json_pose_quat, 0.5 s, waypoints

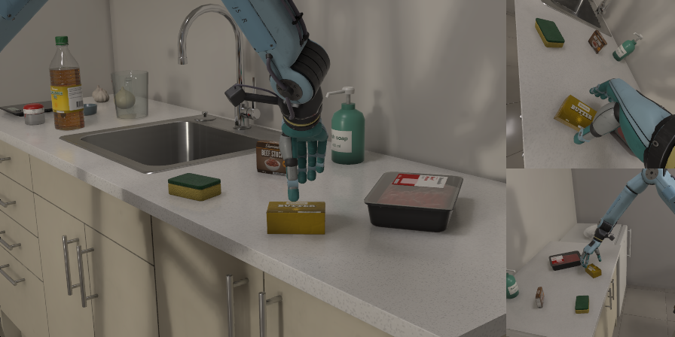R 660 321 990, 0 0 -100, -5 100 0, 92, tips 15 -7 124, 21 100 126, 4 101 126, -12 102 122, -27 96 106. Camera 768 -833 1326, -15 96 -26, 99 15 -3
{"arm": {"position": [0.660, 0.321, 0.990], "rotation": [0.001, -0.025, 1.000, 0.000], "gripper": 0.092, "thumb": [0.015, -0.007, 0.124], "index": [0.021, 0.100, 0.126], "middle": [0.004, 0.101, 0.126], "ring": [-0.012, 0.102, 0.122], "little": [-0.027, 0.096, 0.106]}}

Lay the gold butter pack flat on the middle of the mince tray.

{"arm": {"position": [0.660, 0.321, 0.954], "rotation": [-0.001, -0.026, 1.000, 0.001], "gripper": 0.077, "thumb": [0.015, 0.002, 0.124], "index": [0.021, 0.095, 0.126], "middle": [0.004, 0.093, 0.125], "ring": [-0.012, 0.092, 0.122], "little": [-0.027, 0.084, 0.110]}}
